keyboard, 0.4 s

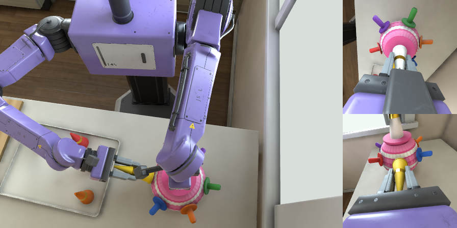R -122 797 137, 91 37 -17, -16 -6 -99, 31. L 13 711 112, 1 100 -1, 0 -1 -100, 33. Base. Camera 927, -1 93 38, 100 1 0

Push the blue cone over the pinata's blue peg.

R> w1 z26 L> x10
